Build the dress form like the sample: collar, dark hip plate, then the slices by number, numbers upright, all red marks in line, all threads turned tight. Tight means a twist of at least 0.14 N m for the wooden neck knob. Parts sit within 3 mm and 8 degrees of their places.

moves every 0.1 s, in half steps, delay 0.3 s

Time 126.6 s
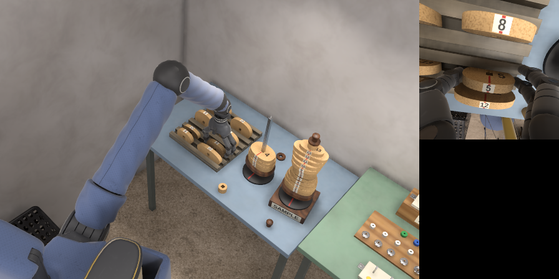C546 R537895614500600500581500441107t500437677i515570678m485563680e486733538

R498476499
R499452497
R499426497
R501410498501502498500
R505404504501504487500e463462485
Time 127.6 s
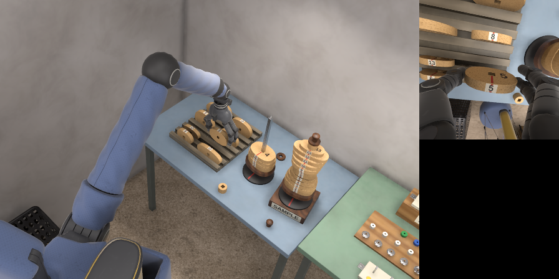C546 R538872615508600502579494439105t500441679i515570678m485567679e476720532

R524456516506506462500
R526454516507506460500
R528452517507506460500
R530454516509504461500
R533454515508502462500
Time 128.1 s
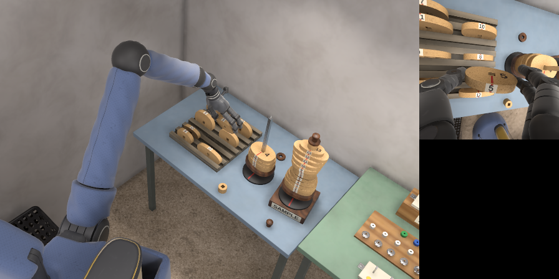C546 R545860620541591505569472433105t500441679i515570678m485567679e453716538

R538450513508502462500
R542448512509502461500
R546446509511500461500
R549444506511498461500
R553442501511496461500
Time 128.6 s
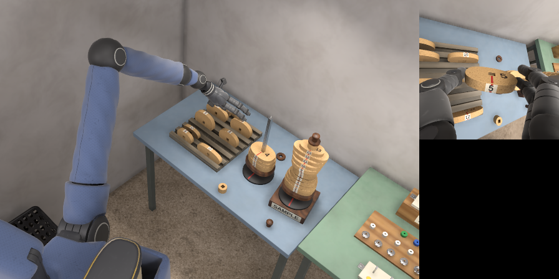C546 R554847625570571509554455429105t500441679i515570678m485567679e433721546

R559438497513494462500
R563434492516490463500
R567432481518486466500
R567432470519482469500
R562432456522478476500
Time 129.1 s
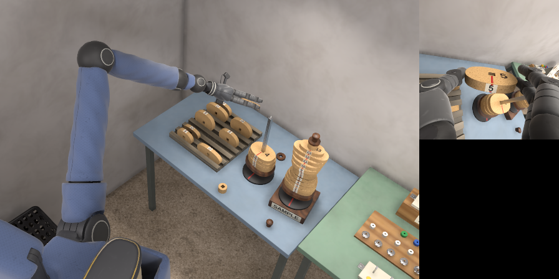C546 R569832627589542516538446425105t500441679i515570678m485567679e423730554

R554434444524476482500
R542438431526474489500e534480485
R530448424527474496500
R515458418529474503500
R501466415528474506500
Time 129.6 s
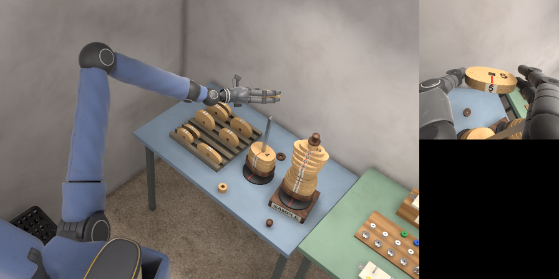C546 R585814619592515537539452422105t500441679i515570678m485567679e425732555

R488472414529476509500
R481478415528478511500e501504503
R479484427524482511500e489524522
R480488447518486509500e491534529
R490492470511492504500e498526521
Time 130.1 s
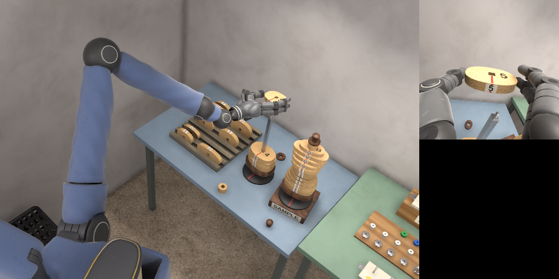C546 R587803599581504559558474423105t500441679i515570678m485567679e431721546

R498496489504496501500
hold
hold
R501516496
R503534499497498501500
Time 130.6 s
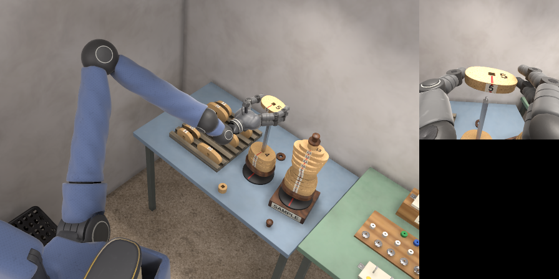C546 R583800587574500568567489427105t500441679i515571678m485567679e428725550

R503548499
R503550499
R501544498e536510506
R499534497e533506502
R500524496e527504502
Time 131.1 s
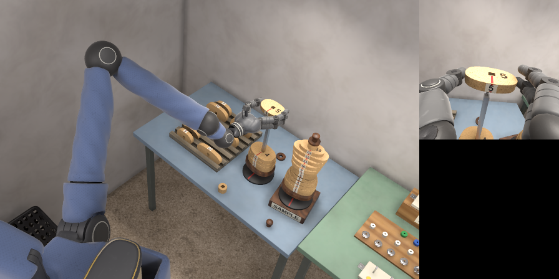C546 R584807588573501568568488428105t500441679i515571678m485567679e431729552

R499516497e521506502
R501506498e513504501
R499502497e508504501
Re506502500
hold
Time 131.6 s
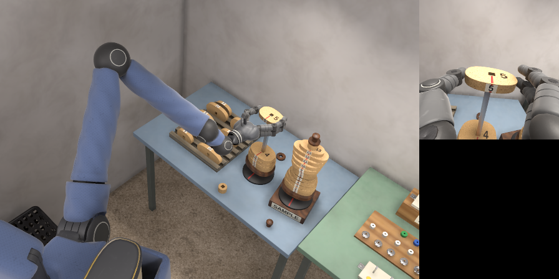C546 R584816588573501568568488428105t500441679i515571678m485567679e437730553

hold
R501496498
hold
R503496499
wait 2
R501520498
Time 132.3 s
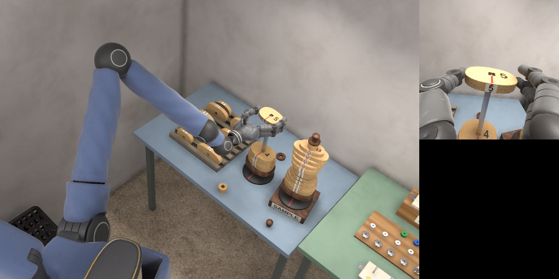C546 R584817588573501568568488428105t500441679i515571678m485567679e437730553

R501546498e547510501
R501574498e576512497
R501590496e583530507
R503600499e573562526
R501600498e562584539
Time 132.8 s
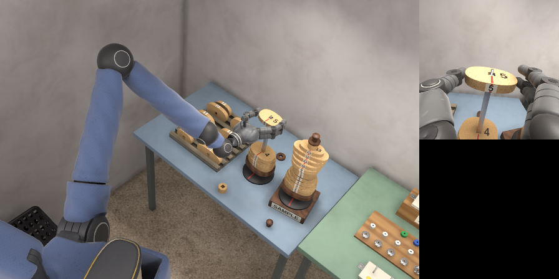C546 R584821588573501568568488428105t500441679i515571678m485567679e441731553

R501598498e563596542
R501596498e564604540
R501590498e558610538
R501582498e544612536
R500562500e533590526
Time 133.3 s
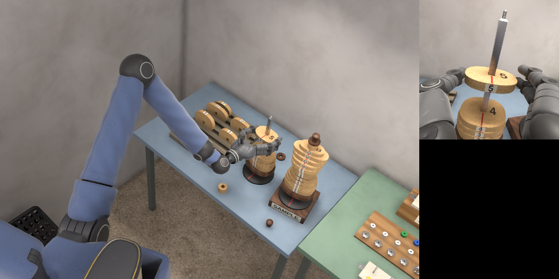C546 R584847588573502569568488428105t500441679i515571678m485566679e457746559

R500540500
R501516498
hold
hold
Rt500512500m500484501
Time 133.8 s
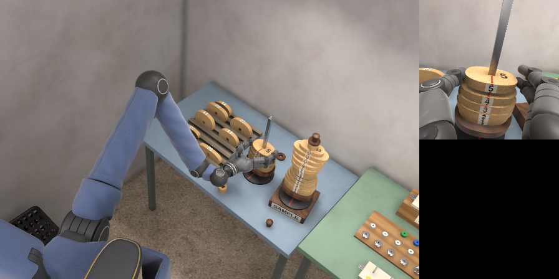C546 R584866588573502569568488428105t500441679i515571678m485567679e467768566

R500496496t500504500m500495501
R498496495t500499500i500501500m500501500
R493494491t500498500i500503500m500502500
R479484481498502499500t500497500m500503500
R463476473496504500500i500501500m500502500
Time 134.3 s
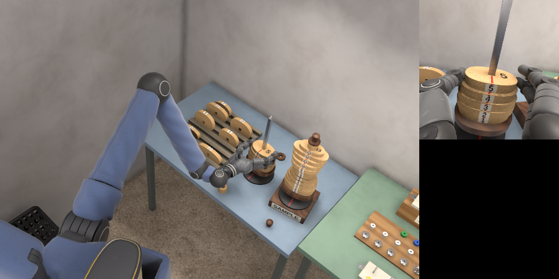C546 R584867588573501569568488428106t500440679i515571678m485567679e468769566

R449478478490514503500t500496500i500498500m500501500e474424479
R436486492483522506500t500493499m500500499e455398467
R433492506475526510500t500492498e449388459
R436500516472524513500e461394452
R440506526472522517500t500496499m500501500e475406447
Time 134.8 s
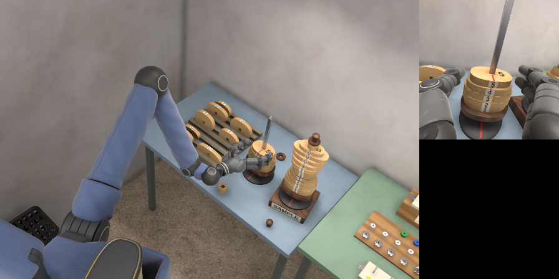C546 R575864583577506563563485424113t500436679i515572678m485570679e467759563

R446508535473520520500m500501500e486418447
R453510544473516524500
R459512551473512526500
R461516556474510528500
R463518561477506532500
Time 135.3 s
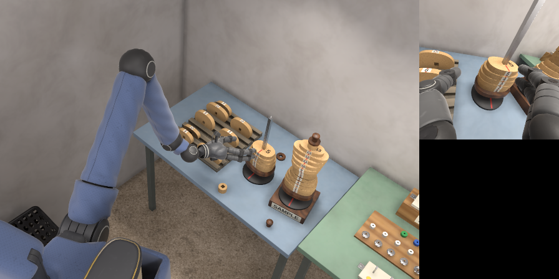C546 R560866589586529542549472418120t500428677i515571678m485571678e457733551

R467516562478502534500
R467516562480500535500
R466514560482498536500
R464516559484496537500e549504485
R463514556484496537500e551510490
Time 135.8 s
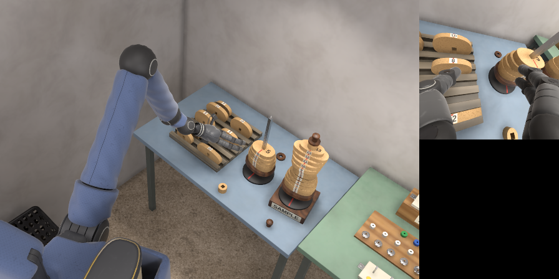C546 R550872605577558527552468421120t500428677i515571678m485571678e460722541

R460512553484494535500
R453508550486494535500
R448506546488492536500
R442504540488492536500
R436502533486492535500
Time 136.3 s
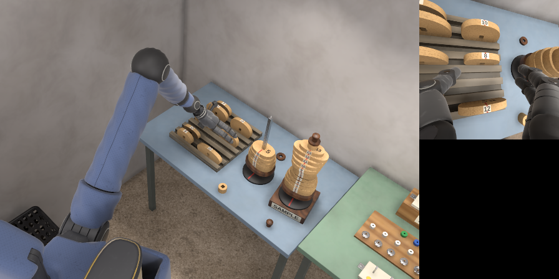C546 R539877621553583518564474428120t500428677i515571678m485571678e470720536

R424498529486492535500
R416494523486492535500
R407490513487492534500
R403488505486492531500
R418488500488494525500
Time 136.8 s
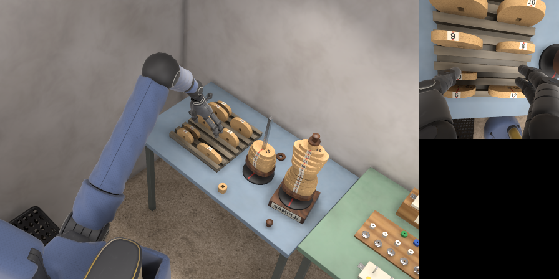C546 R520879631523597509575488435120t500428677i515571678m485571678e478723534

R441490498493496519500e518522509
R470494499496498509500e516520508
R490496498e506518511
Re501514513
hold
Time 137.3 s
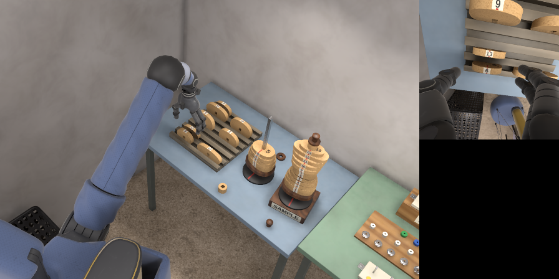C546 R500876632501600500580500440120t500428677i515571678m485571678e482725533

hold
hold
R498498499
R498500499
hold
R499498497
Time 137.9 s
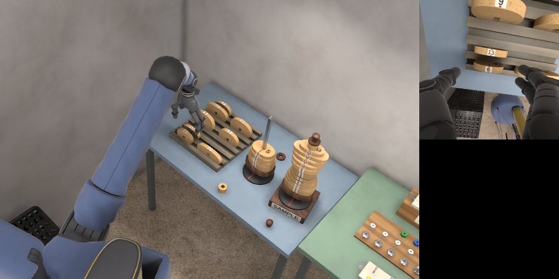C546 R499876632500600500580500440120t500428677i515571678m485571678e483726533

hold
hold
R501508498t500505500i500496500m500496500
R501520498500498500500
R498528499i500496500m500496500
R498528499500498500500t500502500i500496500m500496500
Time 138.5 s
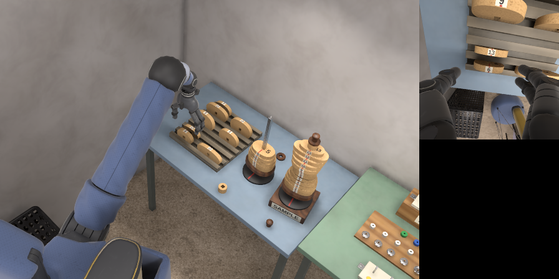C546 R499877632500600500580500440120t500428677i515571678m485571678e483726534

R501528498500498500500i500496500
R501532496t500502500
R501540498502498501500t500501500i500499500
R501544498t500506500i500495500m500494500
R499542497t500501500i500499500m500499500
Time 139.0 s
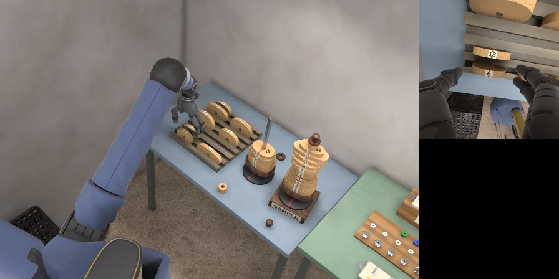C546 R499884632500600500581500442109t500433677i515565678m485565678e484730537

R499536497t500505500i500495500m500495500
R499518497t500498500i500502500m500502500
hold
R499496497t500498500
hold
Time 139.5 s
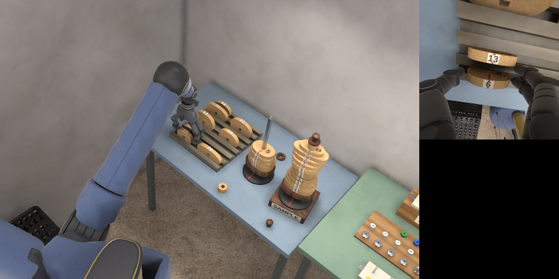C546 R499896632500600500582500442102t500437677i515561678m485561678e486736541

R500498500t500513500m500490500
Rt500517500m500484500
Rm500484500
Rt500514499m500484500
Rt500516499
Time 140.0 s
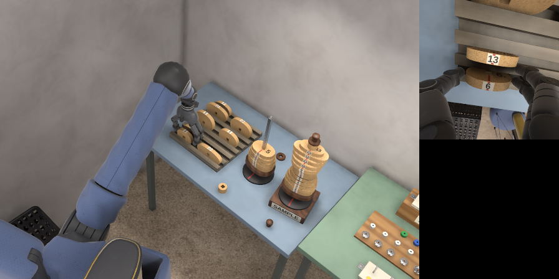C546 R499896632500600500582500442101t500438677i515563678m485561678e486737541

hold
Rm500483499
Rt500513499
hold
hold
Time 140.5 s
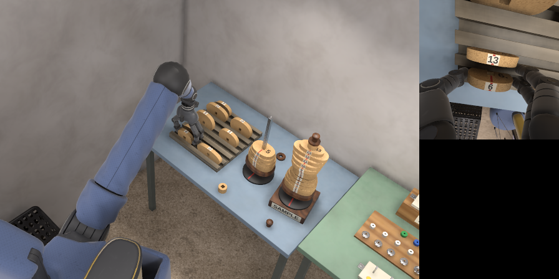C546 R499896632500600500582500442091t500447677i515563678m485558679e486737541

R499476497
R499452497
R499424497
R501410498499500497500
R510404502500502489500e469464486
R519412507503504482500e453466494
R530436512504506474500e435476513
